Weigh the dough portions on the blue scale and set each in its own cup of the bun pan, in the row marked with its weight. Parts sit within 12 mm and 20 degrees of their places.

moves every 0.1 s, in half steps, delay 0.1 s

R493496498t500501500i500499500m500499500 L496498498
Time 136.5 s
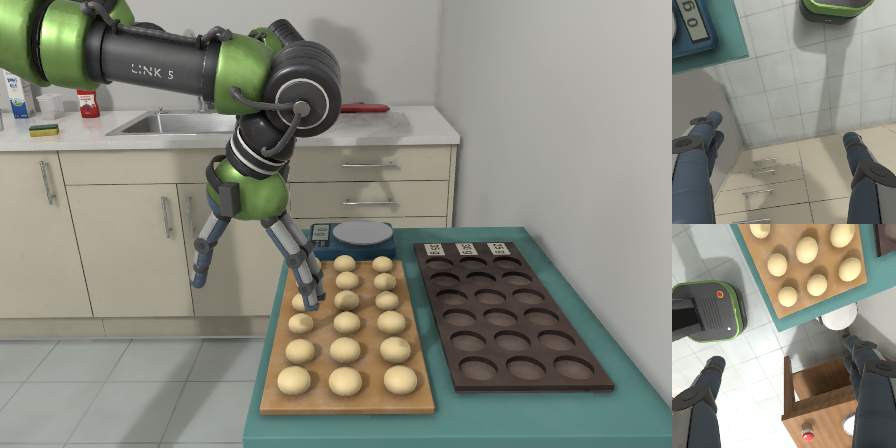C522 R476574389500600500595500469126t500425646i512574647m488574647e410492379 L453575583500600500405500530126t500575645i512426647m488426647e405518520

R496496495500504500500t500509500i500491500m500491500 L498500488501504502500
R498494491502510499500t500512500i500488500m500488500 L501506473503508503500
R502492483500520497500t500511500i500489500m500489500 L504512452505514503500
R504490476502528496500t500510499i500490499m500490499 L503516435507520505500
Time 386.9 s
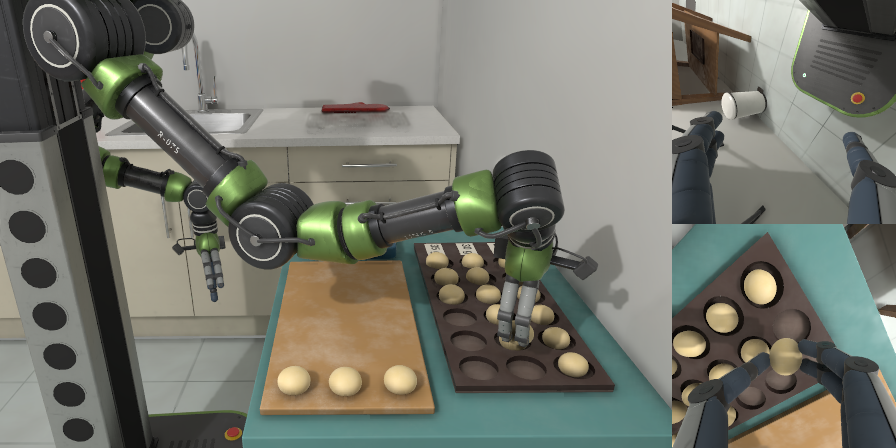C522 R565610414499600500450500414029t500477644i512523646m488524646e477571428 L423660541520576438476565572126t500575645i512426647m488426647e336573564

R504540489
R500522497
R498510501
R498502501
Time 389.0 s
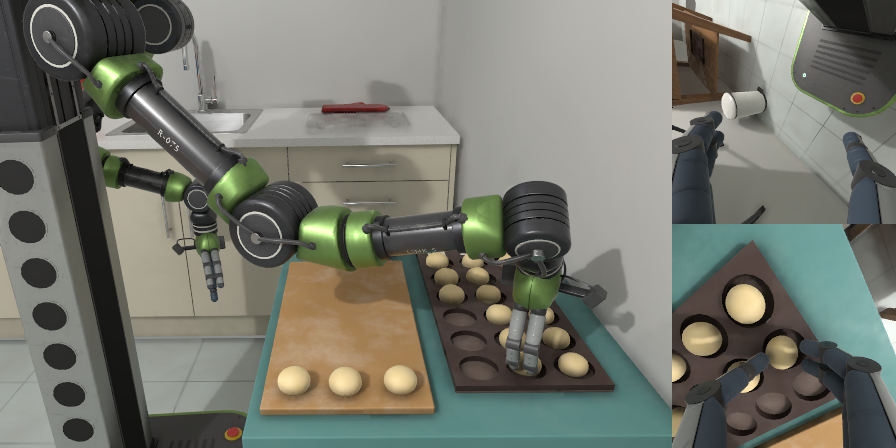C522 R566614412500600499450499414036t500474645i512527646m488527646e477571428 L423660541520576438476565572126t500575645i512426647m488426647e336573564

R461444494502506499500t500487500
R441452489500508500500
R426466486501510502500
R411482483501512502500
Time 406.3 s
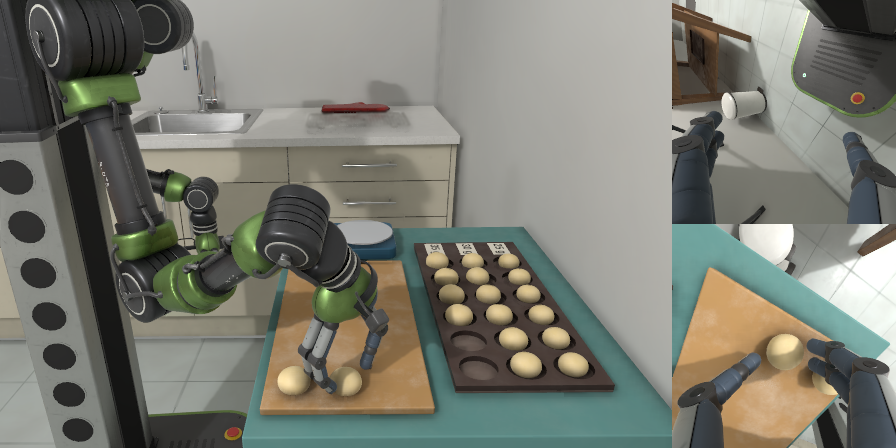C522 R502615402500600500419500442048t500467646i512532647m488533647e428600440 L423660541520576438476565572126t500575645i512426647m488426647e336573564

Rt500502500i500499500m500499500
Rt500505499i500496499m500496499
R498500501t500499500i500500501m500499500
Rt500499500i500501500
Ri500501500
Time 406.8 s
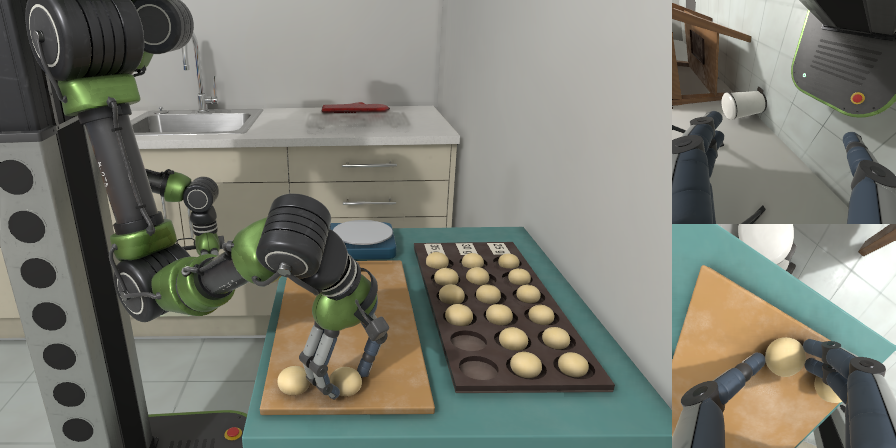C522 R502617402500600500419500442043t500470645i512530647m488530646e428600440 L423660541520576438476565572126t500575645i512426647m488426647e336573564

Rt500504501i500495500m500497501
Ri500495500m500496500
Rt500505500i500495500m500495500
Rt500500499i500501500m500495500
Rt500504498i500497499m500498499
Rt500508498i500495499m500496499
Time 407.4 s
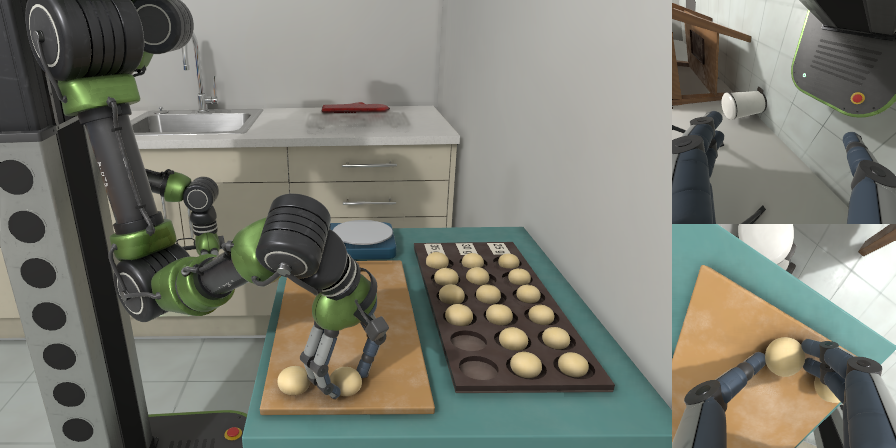C522 R502617402500600500419500442039t500471646i512528647m488527647e428600440 L423660541520576438476565572126t500575645i512426647m488426647e336573564

R498496501t500509498i500494499m500496499
R498486501t500507499i500495499
R499472506t500505499
R502450522500498500500m500495499
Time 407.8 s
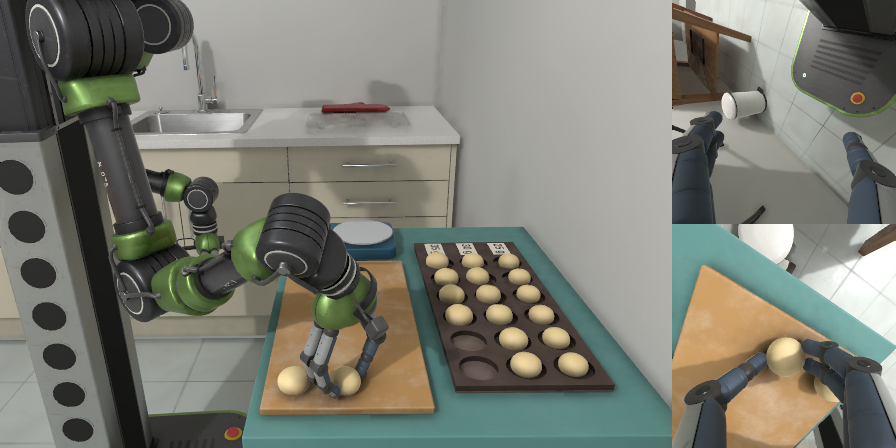C522 R502616402500600500419500442036t500474645i512527647m488527647e428600440 L423660541520576438476565572126t500575645i512426647m488426647e336573564

R503436544500496500500t500505499i500494499m500494499
R506442576500492500500
R508460603500490500500t500506499
R509480620500490500500
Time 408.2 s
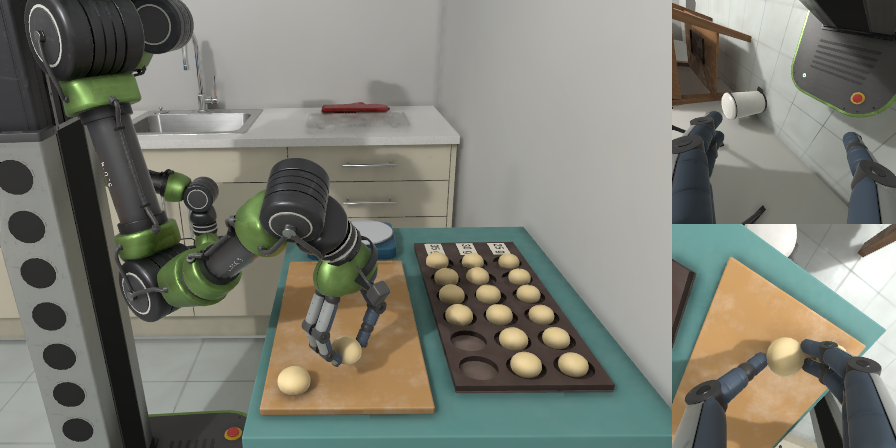C522 R502607409500600500420500440035t500474645i512526647m488526647e430599440 L423660541520576438476565572126t500575645i512426647m488426647e336573564

R510492624502488499500t500507499i500494499
R510498624503488500500
R509498623503488500500t500507498i500493498m500494498
R509500623502488499500
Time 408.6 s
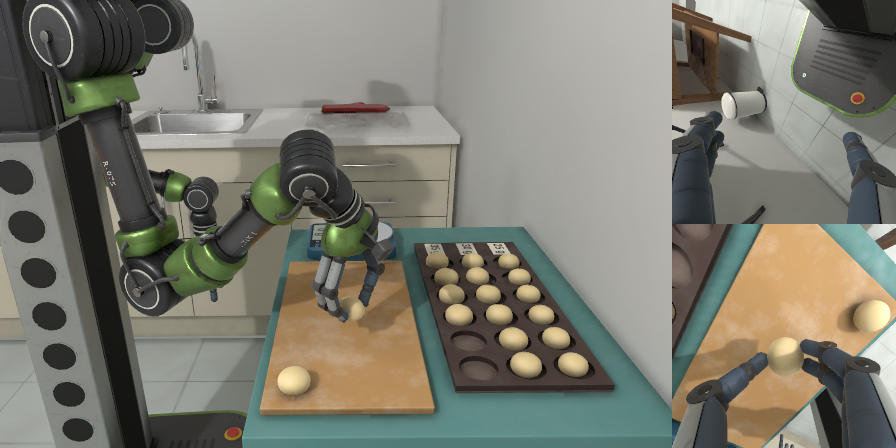C522 R504604434500600500425500434033t500475645i512525647m488526647e427601448 L423660541520576438476565572126t500575645i512426647m488426647e336573564

R510498624502488499500t500508498i500492498m500493498
R510500624500488500500
R510500624500488500500
R509500623502488499500
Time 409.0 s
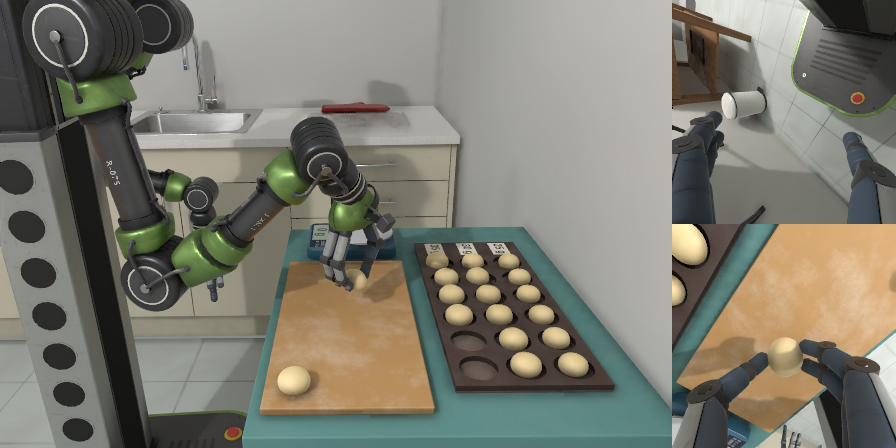C522 R506604457500600499431499428032t500476645i512525646m488525646e427601452 L423660541520576438476565572126t500575645i512426647m488426647e336573564

R510498622503490500500
R510498622503490500500
R511498623502488499500
R510498624502488499500
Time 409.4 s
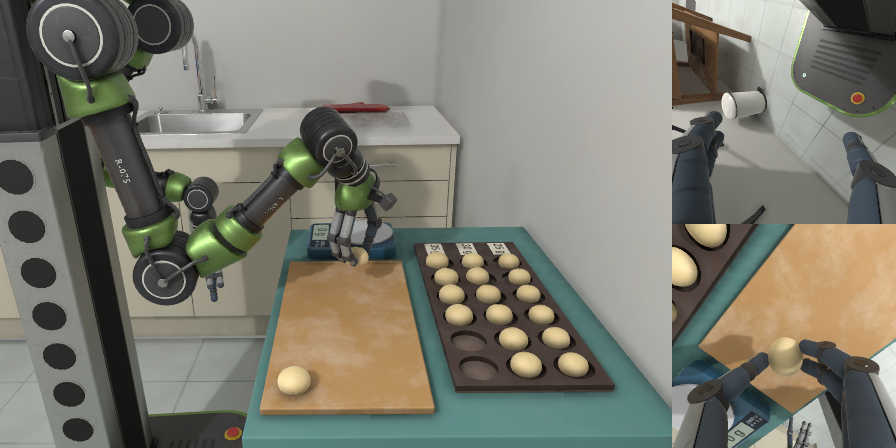C522 R508604479500600499436499423031t500476645i512524646m488524646e430600456 L423660541520576438476565572126t500575645i512426647m488426647e336573564

R509500623502488499500
R509500623502488499500
R509500623502488499500
R509500620503488500500
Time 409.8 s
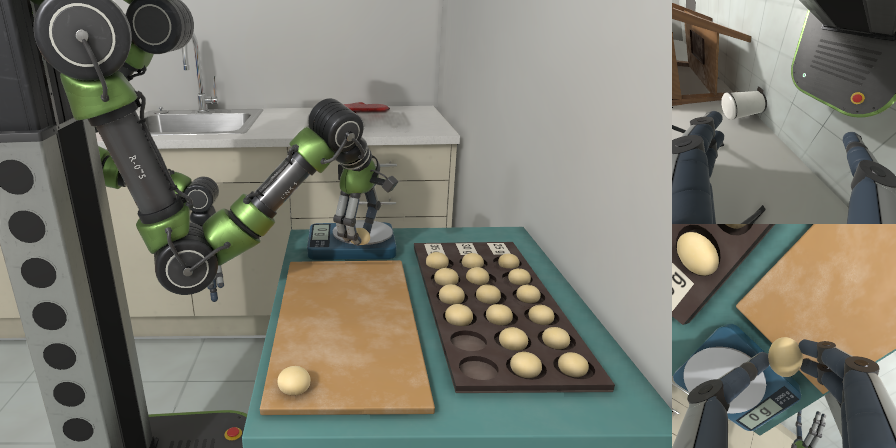C522 R510604502500600499442500419031t500476645i512524646m488524646e436599463 L423660541520576438476565572126t500575645i512426647m488426647e336573564

R509504614503490500500
R508516597502492499500
R506526576502492499500
R503528544
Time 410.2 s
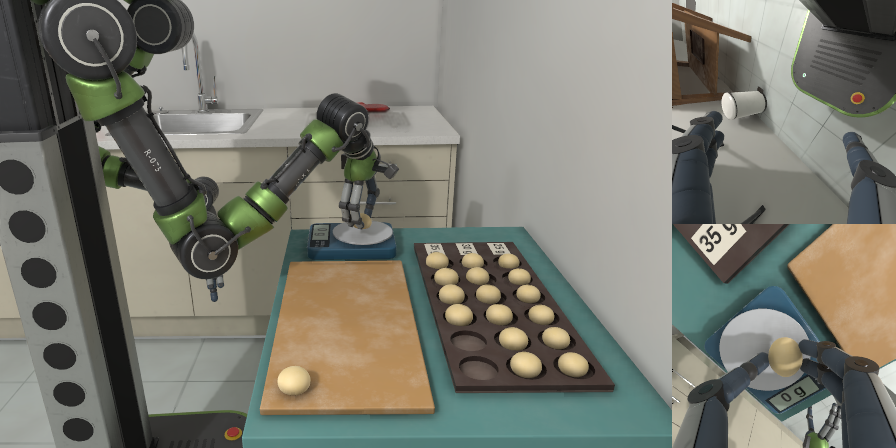C522 R512605521500600500446500416030t500476645i512524646m488524646e440596469 L423660542520576438476565572126t500575645i512426647m488426647e336573564

R501522520
R499512506
hold
hold
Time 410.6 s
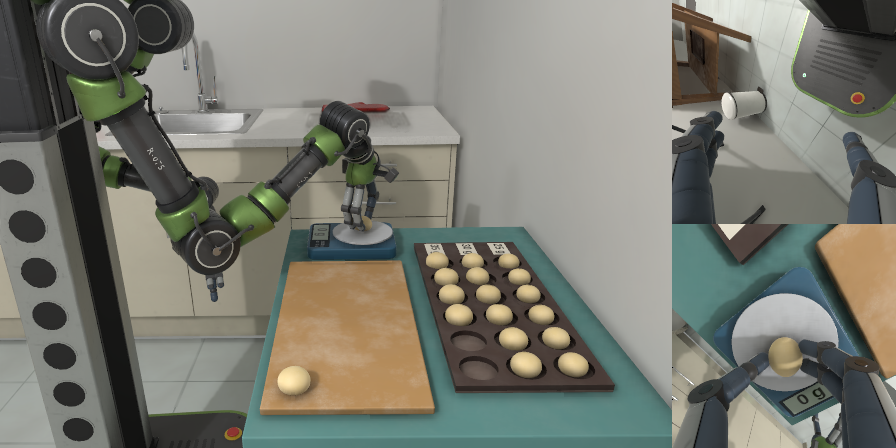C522 R512610527500600500448500414030t500476645i512524646m488524646e440596471 L423660541520576438476565572126t500575645i512426647m488426647e336573564

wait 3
R497500497
hold
R497498497
hold
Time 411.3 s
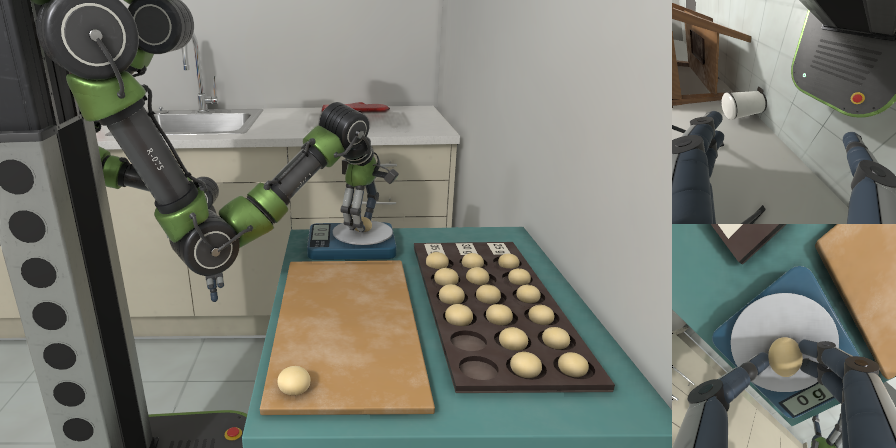C522 R512610527500600500448501414030t500476645i512524646m488524646e439596471 L423660541520576438476565572126t500575645i512426647m488426647e336573564

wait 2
R499502498t500503499i500496499m500497499
Rt500501500i500499500m500499500
R499502498t500498500i500502500m500502500
Rt500497500i500503500m500503500
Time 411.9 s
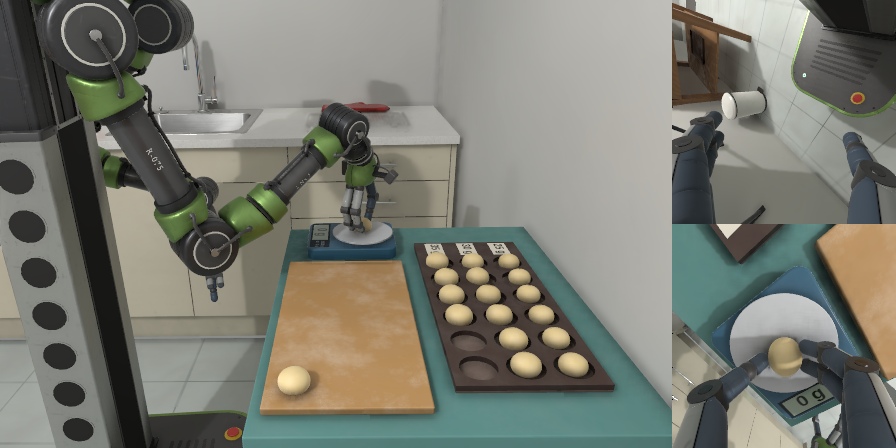C522 R512610526500600500448501414032t500475645i512525647m488525646e439596471 L423660541520576438476565572126t500575645i512426647m488426647e336573564

Rt500496500i500504500m500504500
R499498498t500494500i500505500m500505500
hold
hold
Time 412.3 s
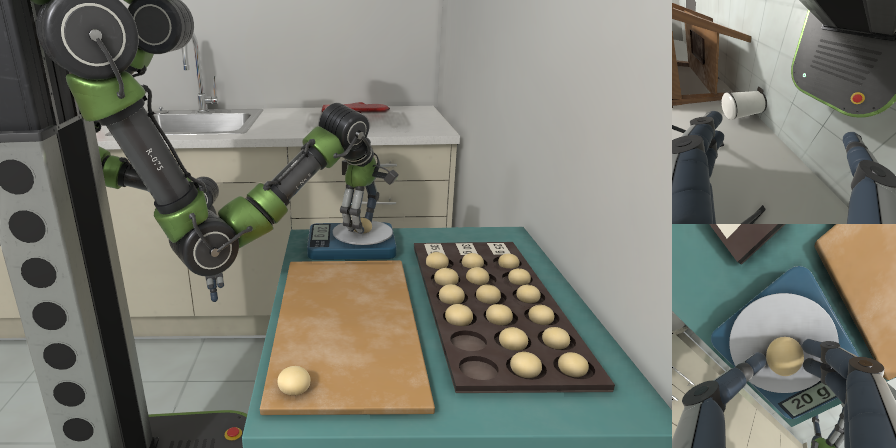C522 R512610526500600500448501414043t500470645i512530647m488530646e439596471 L423660541520576438476565572126t500575645i512426647m488426647e336573564

hold
hold
hold
hold
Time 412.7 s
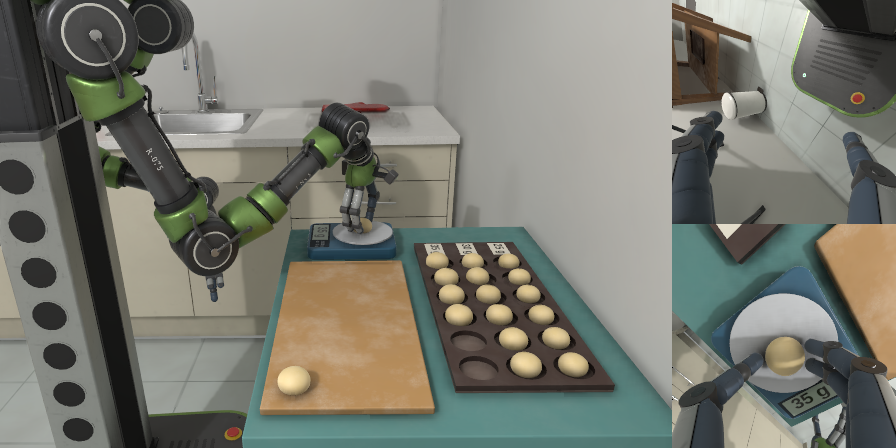C522 R512610526500600500448501414045t500468645i512531647m488531646e439596471 L423660541520576438476565572126t500575645i512426647m488426647e336573564

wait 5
Rt500504500i500495500m500496500
hold
Rt500504500i500495500
Rt500504500i500495500m500496500
Rt500499500i500501500
Rt500501500i500499500m500501501
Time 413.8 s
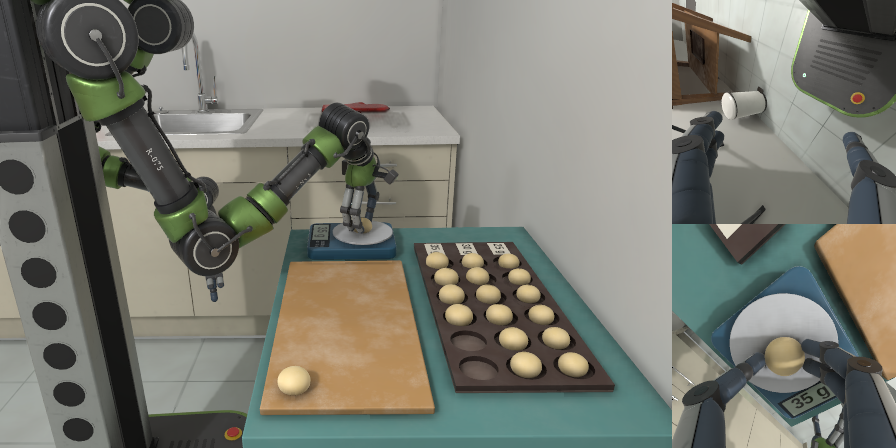C522 R512610526500600500448501414038t500472645i512527647m488527646e439596471 L423660541520576438476565572126t500575645i512426647m488426647e336573564

Rt500504499i500497499m500499500
Rt500508498i500494498m500496499
R500492497t500507499i500495499
R502482490t500506499i500494499m500495499
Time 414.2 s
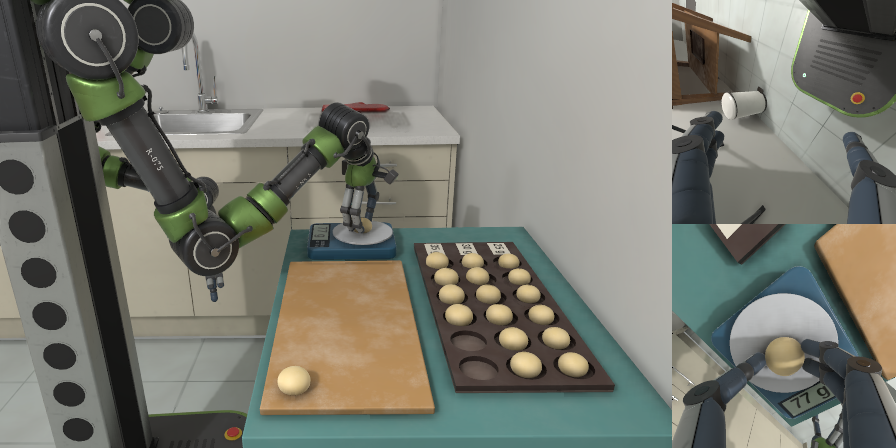C522 R512610526500600500448501414037t500473645i512526647m488527647e439596471 L423660541520576438476565572126t500575645i512426647m488426647e336573564

R510474471
R521472444t500506499i500494499m500495499
R530476415i500494499m500495499
R538484396i500494499
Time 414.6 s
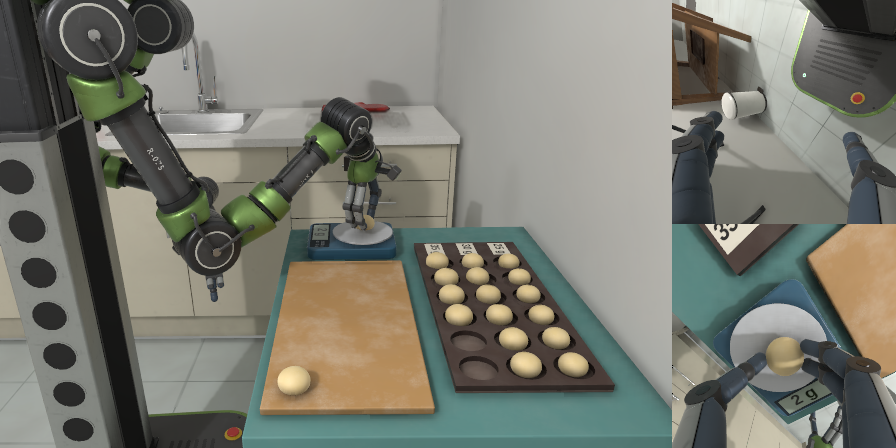C522 R515606520500600501448501414035t500474645i512526647m488525646e442596469 L423660542520576438476565572126t500575645i512426647m488426647e336573564

R542492385t500507498i500493499m500495499
R544498380498500501500m500495499
R544500380t500507498m500495499
R543498383i500493498
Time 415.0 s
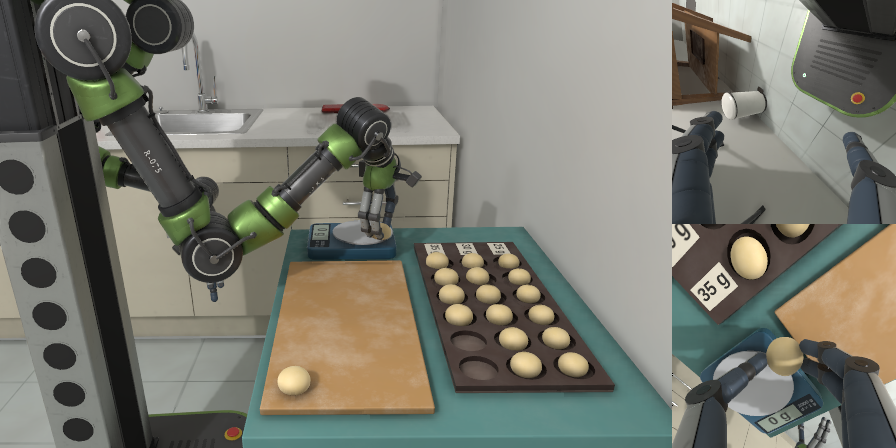C522 R522605502500600501448501414033t500474645i512525647m488525646e444596464 L423660541520576438476565572126t500575645i512426647m488426647e336573564

R543498383t500507498m500495499
R543498383i500493498
R542500382
R542498382t500507498m500495498
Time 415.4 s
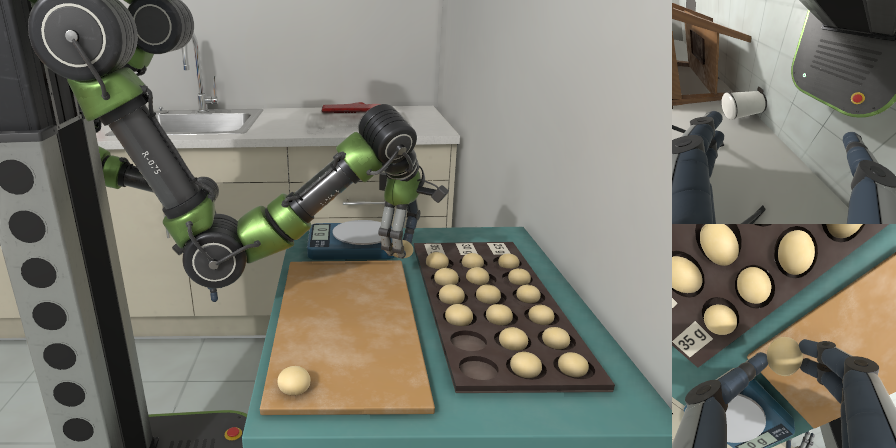C522 R530605480500600500448500414032t500475645i512524647m488524646e448595457 L423660541520576438476565572126t500575645i512426647m488426647e336573564

R542498382500498500500i500493498
R543498383
R543500383
R543500383
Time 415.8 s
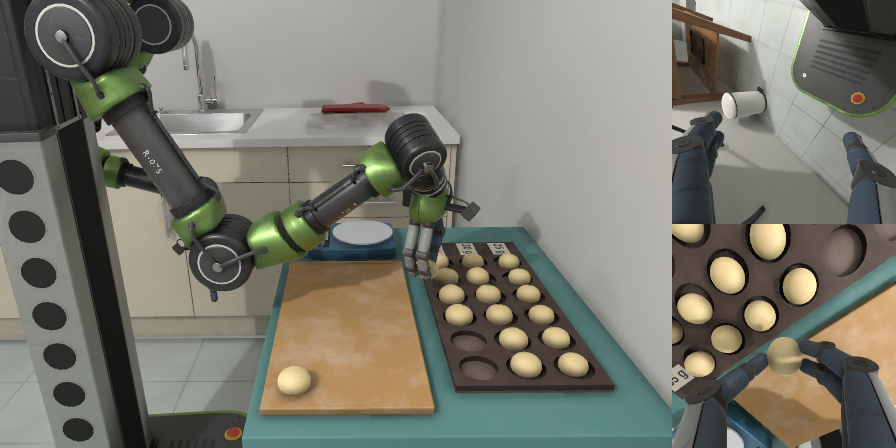C522 R538605459500600501449500414031t500475645i512524646m488523646e455592449 L423660541520576438476565572126t500575645i512426647m488426647e336573564

R542506385
R540520391
R531540412
R520554439
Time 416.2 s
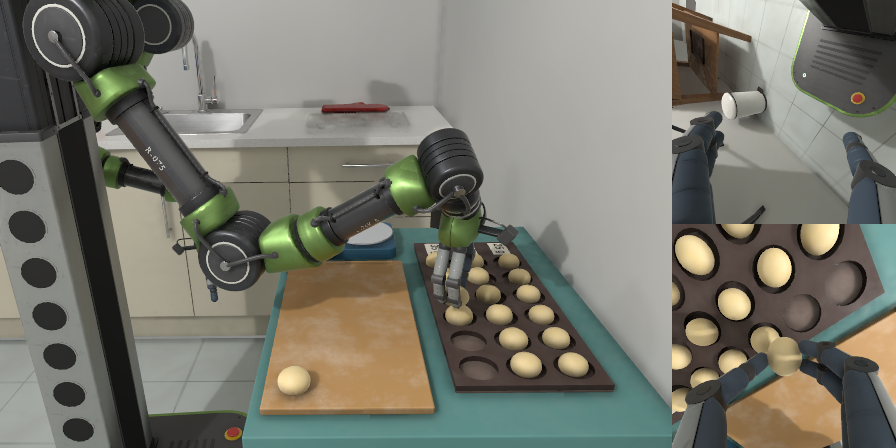C522 R547608435499600501449500414031t500475644i512524646m488523645e463586439 L423660541520576438476565572126t500575645i512426647m488426647e336573564

R510554468
R503542487
R500524497
R497510500
